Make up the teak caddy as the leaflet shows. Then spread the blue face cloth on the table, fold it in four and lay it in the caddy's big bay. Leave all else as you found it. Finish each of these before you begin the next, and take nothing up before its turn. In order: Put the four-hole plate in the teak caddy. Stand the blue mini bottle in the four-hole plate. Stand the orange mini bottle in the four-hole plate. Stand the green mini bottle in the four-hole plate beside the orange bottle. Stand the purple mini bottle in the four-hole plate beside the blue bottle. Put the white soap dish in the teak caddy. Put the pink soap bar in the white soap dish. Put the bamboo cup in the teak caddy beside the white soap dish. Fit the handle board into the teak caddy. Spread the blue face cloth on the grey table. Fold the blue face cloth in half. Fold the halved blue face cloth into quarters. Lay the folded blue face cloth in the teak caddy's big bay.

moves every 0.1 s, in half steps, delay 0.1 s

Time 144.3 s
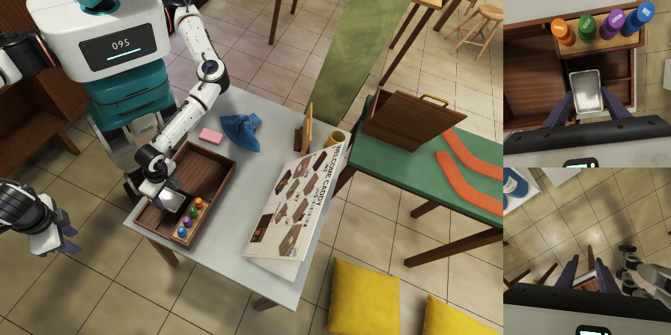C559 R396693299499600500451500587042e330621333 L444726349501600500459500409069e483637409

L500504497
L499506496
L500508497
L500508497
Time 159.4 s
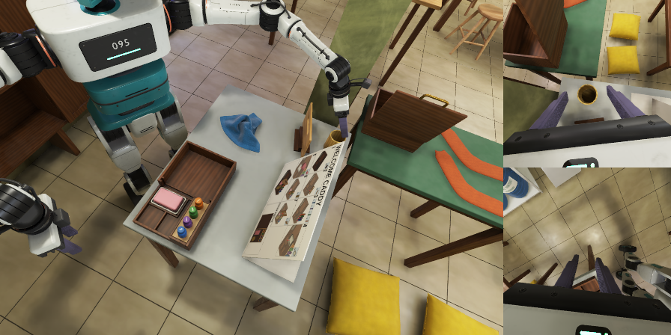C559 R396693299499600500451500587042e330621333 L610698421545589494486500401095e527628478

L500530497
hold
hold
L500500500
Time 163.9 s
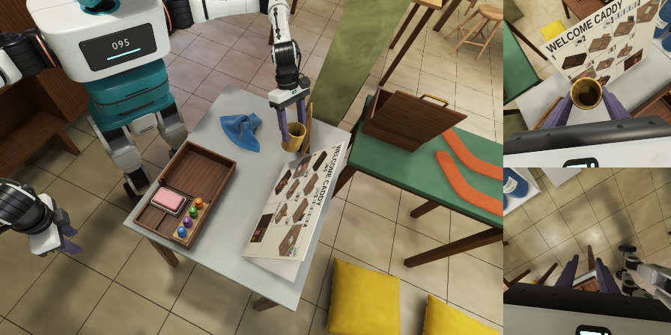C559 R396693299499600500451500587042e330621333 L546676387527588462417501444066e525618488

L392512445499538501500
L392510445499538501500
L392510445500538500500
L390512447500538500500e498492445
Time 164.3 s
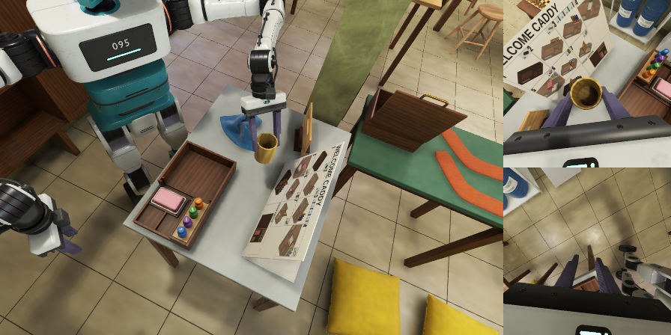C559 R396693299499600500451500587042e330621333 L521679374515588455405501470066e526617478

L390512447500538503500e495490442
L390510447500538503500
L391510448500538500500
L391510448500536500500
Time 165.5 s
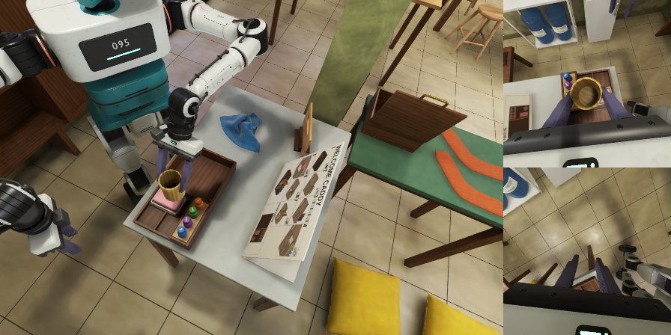C559 R396693299499600500451500587042e330621333 L449687340478589459412500547066e507619428

L411546457499522501500e444532440
L426568465499520501500
L453580479500518500500
L476576489499512499500
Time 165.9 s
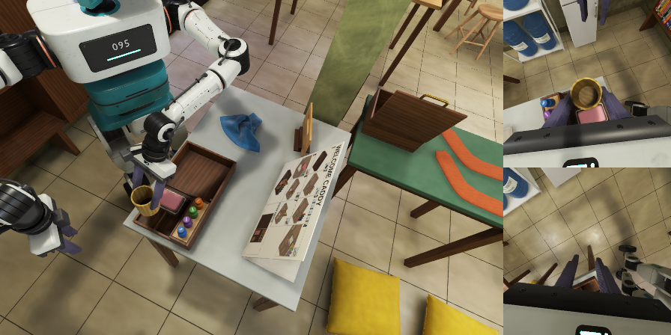C559 R396693299499600500451500587042e330621333 L432701332472589464420499560066e495629417

L493560496497508500500
L500540500
L503520500
L501506501
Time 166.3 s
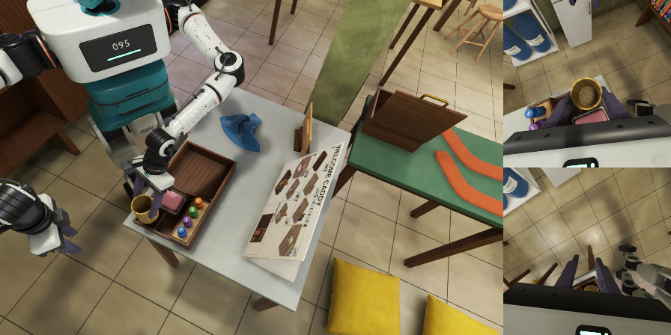C559 R396693299499600500451500587042e330621333 L431711332470588463423500563066e494635416

hold
hold
hold
L500502500
L503506500
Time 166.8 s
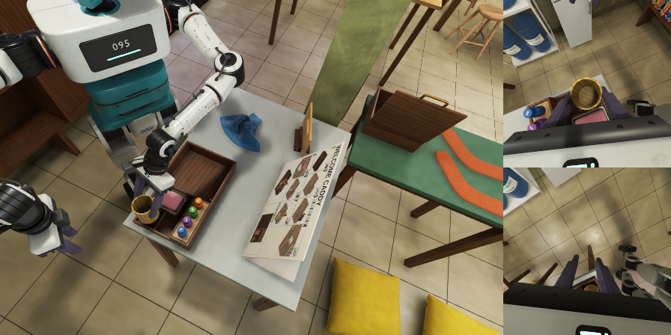C559 R396693299499600500451500587042e330621333 L431711332470588463423500563066e494635416

L504510502501500499500
L506510503
L501510504
L500510503
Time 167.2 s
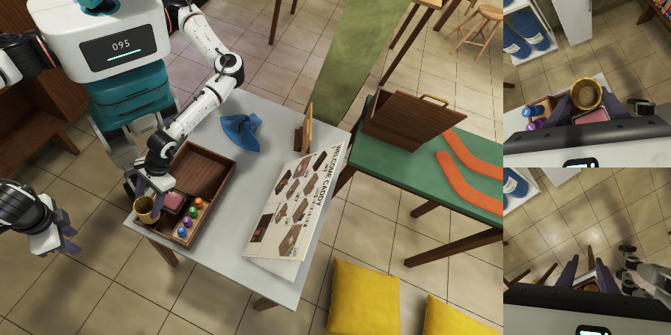C559 R396693299499600500451500587042e330621333 L432713332471589464423500563066e494636416

L500512500
L501512499
L500510500e496500496
L500510500e496498496
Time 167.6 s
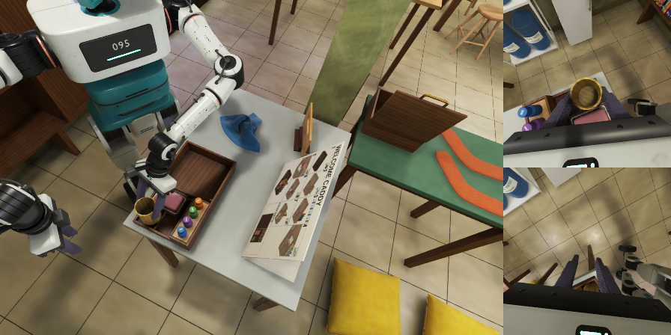C559 R396693299499600500451500587042e330622333 L432716332471589464423500563066e494637416

L500510500
L499510501
L500508500
L500504500
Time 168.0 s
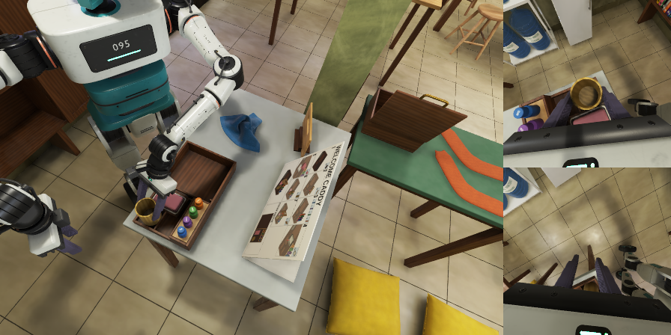C559 R396693299499600500451500587042e330622333 L432718332471589464423500563066e494638416

hold
hold
L500500500500500500516
hold
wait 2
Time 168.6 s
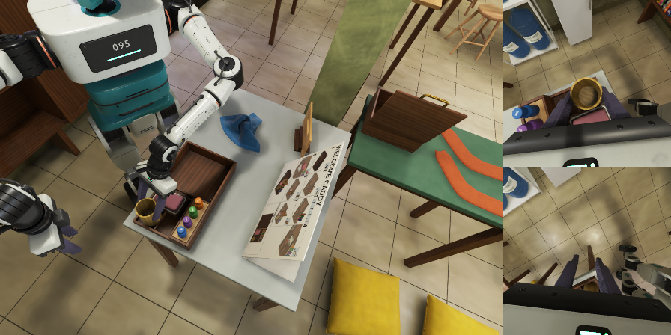C559 R396693299499600500451500587042e330622333 L432718332471589464423500563076e494638416

hold
hold
L500492500
L500474500
L501452501
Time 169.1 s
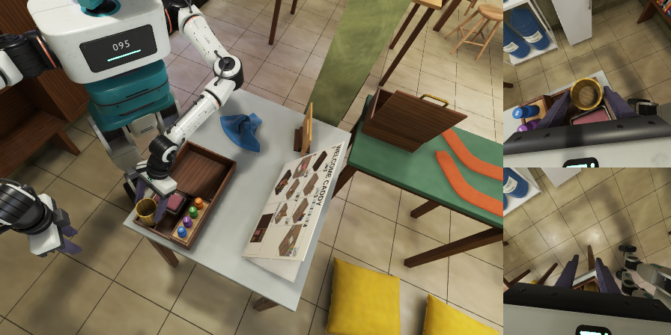C559 R396693299499600500451500587042e330622333 L432716332471589464422500563082e494637416

L503426503503500500500
L512414508503498500500
L532422520503496497500e525448521
L554440534504494496500e538454535
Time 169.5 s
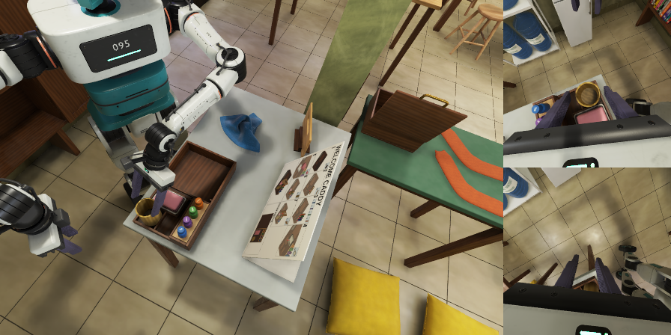C559 R396693299499600500451500587042e330622333 L434700334472589465422500562082e498627419

L577462551506494497500e552468550
L595478561506492497500e561476566
L604486567507492496500e561482574
L604490567509490495500e554486575
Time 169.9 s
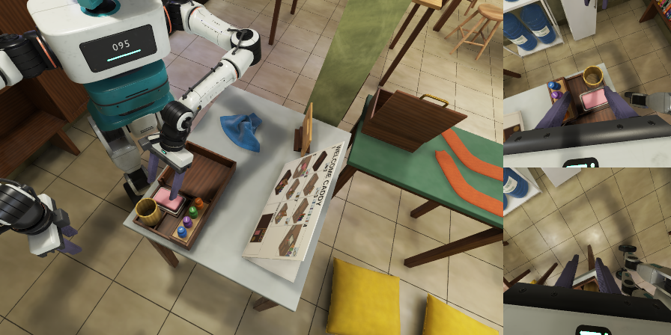C559 R396693299499600500451500587042e330622333 L452692345476591466418500558082e511621433

L605490569509490495500e548488578
L605490569509490495500e541492576
L606490570510488493500e535490579
L606490570512488495500e527490573
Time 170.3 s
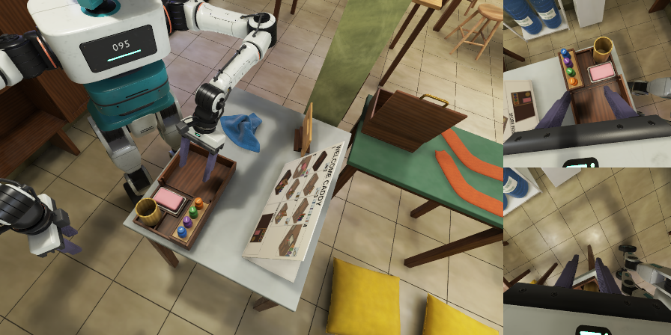C559 R396693299499600500451500587042e330622333 L476690361482594470414500551082e520619451

L605488569512488495500
L605488569512488495500
L605488569512486495500
L605488569512486495500e509494563
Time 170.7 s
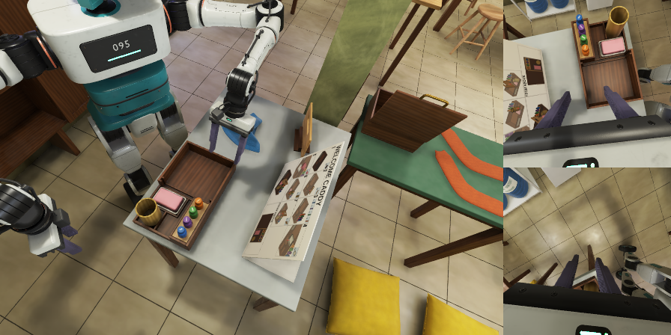C559 R396693299499600500451500587042e330622333 L496687374488596475410500544082e524619463

L605488569513488493500e505492555
L605488569512488495500e502496550
L605490569512486495500
L605488569512486495500
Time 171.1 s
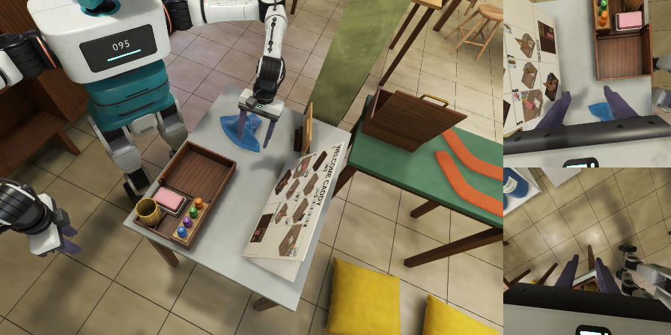C559 R396693299499600500451500587042e330622333 L522684392494598483406500533082e526618479

L604488570512488495500
L604488570510488496500
L605488569510488496500e498496521
L605488569510490496500e498492510
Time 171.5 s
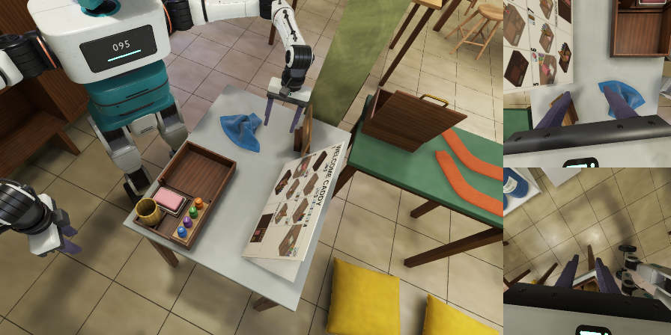C559 R396693299499600500451500587042e330622333 L546682407497599490403500524082e525619486

L604486567510490496500e500496500
L597492566509492497500e502498493
L587504558507494499500
L572520548506494497500
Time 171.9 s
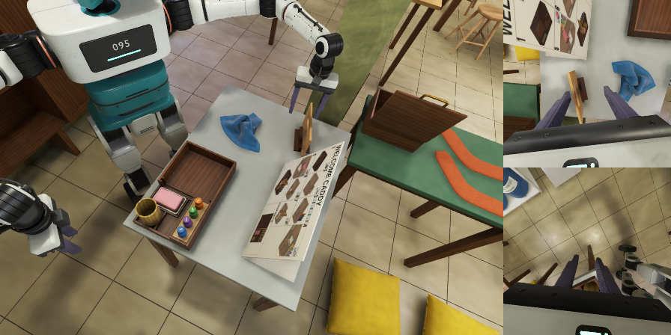C559 R396693299499600500451500587042e330622333 L568679422499600496402499517082e526619485

L550542530504494496500
L529552517504496496500
L511546506
L503532500
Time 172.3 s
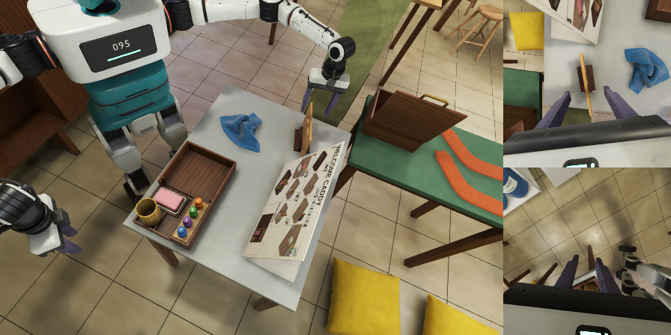C559 R396693299499600500451500587042e330622333 L577687428500600500401500514082e526622484

hold
L500502500
L500500500
hold
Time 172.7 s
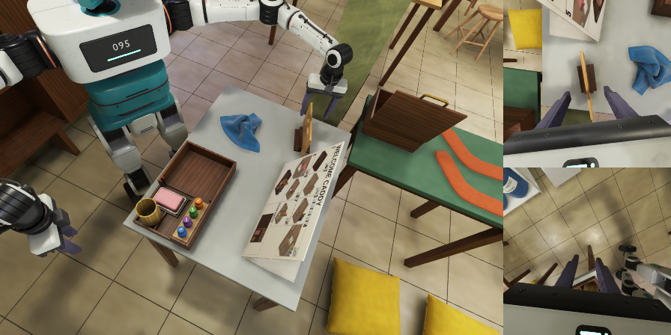C559 R396693299499600500451500587042e330622333 L577691428500600500401500514082e526623484

hold
L500518500501500501460
L499538499501500501460
L500552497500500500460
L500556500e501514499
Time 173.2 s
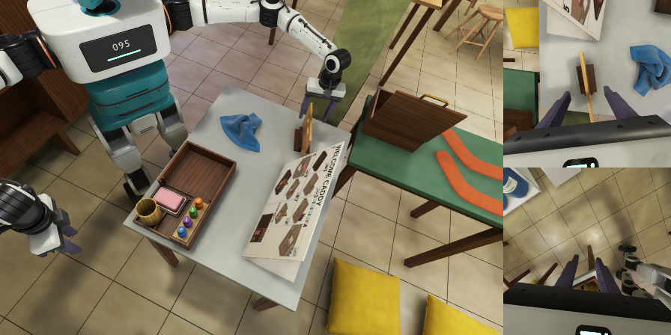C559 R396693299499600500451500587042e330622333 L577698428500600501401500514074e527626483

L500552500500502500466e500514497
L499544499e500516497
L500534500e500508497
L501522501
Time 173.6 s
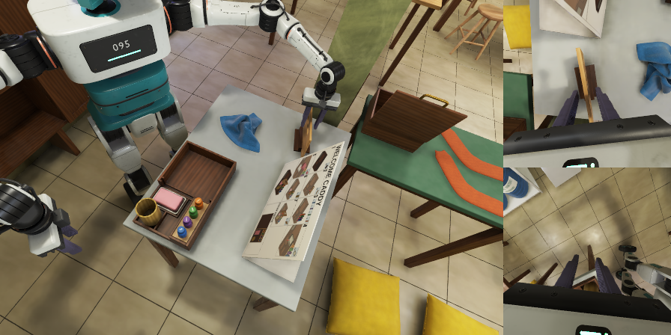C559 R396693299499600500451500587042e330622333 L577708428500600501401499515042e527628482

L500510500
hold
hold
hold
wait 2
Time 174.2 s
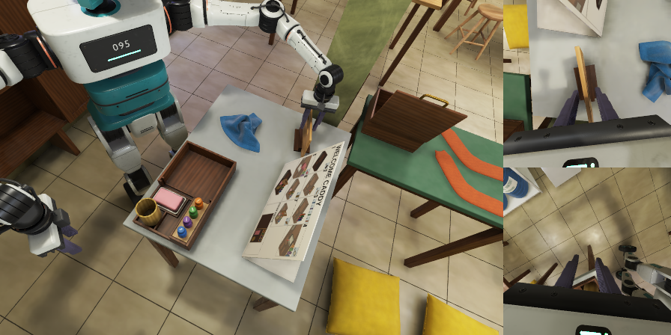C559 R396693299499600500451500587042e330622333 L577710428500600501401500515040e527629482

L500500500500500500460
hold
hold
hold
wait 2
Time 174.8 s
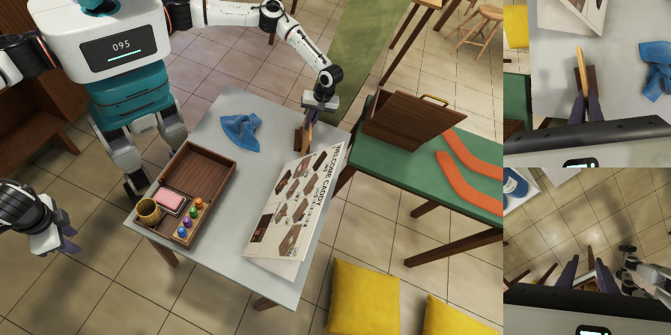C559 R396693299499600500451500587042e330622333 L577710428500600501401500515008e527629482

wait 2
L500480500
L500456500
L493432496500506500500
L482422489500514500500
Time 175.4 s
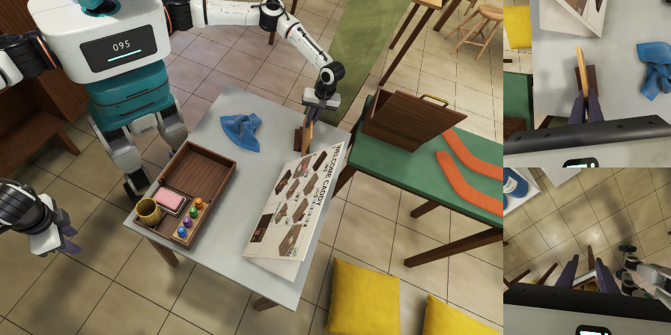C559 R396693299499600500451500587042e330622333 L577704428500600500401500515007e527626483

L463430475500520500500
L440450463500524500500
L421470451500528500500e499484501
L409484443500534503500e497484494
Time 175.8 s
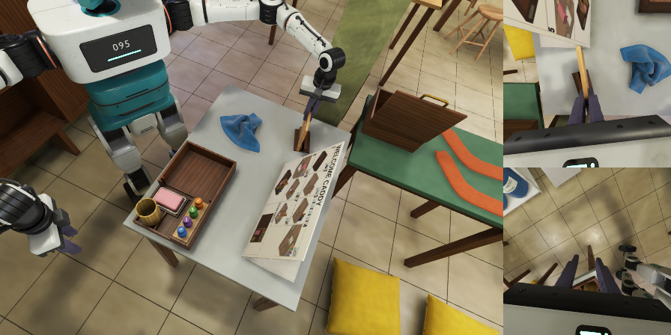C559 R396693299499600500451500587042e330622333 L569691423501600500404500529007e526623485

L403490440500538503500e499486482
L402492439500540500500
L402490439500544500500
L402490439500546503500
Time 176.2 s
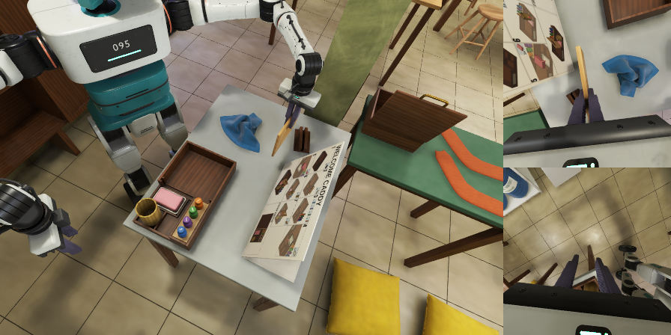C559 R396693299499600500451500587042e330622333 L545688408501600501418501558007e526619480

L403492440500546503500e496486452
L403492440500548500500
L403490440500548500500
L403490440499548501500
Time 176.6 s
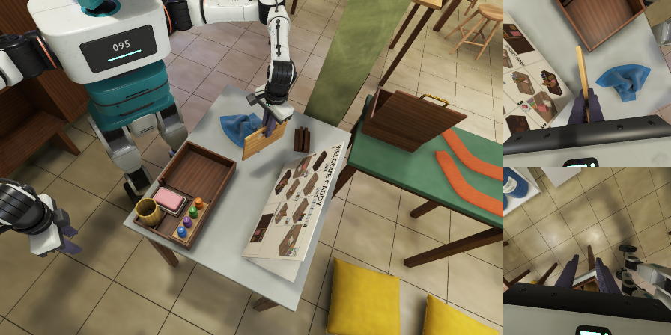C559 R396693299499600500451500587042e330622333 L524686395501600501445500583007e524617468

L405490439499548501500e484490433
L405490439499548501500e477484426
L403490440500548500500e472488423
L403490440500546500500e467492424
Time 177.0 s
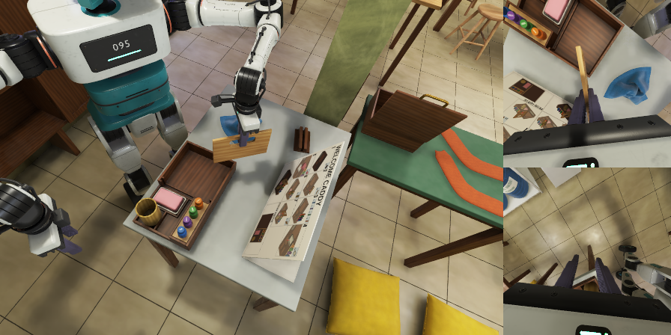C559 R396693299499600500451500587042e330622333 L505684383501600500475500597007e521615456

L403492440499544501500e460490422
L405490439499542501500
L405490439499538501500
L404494441500536500500
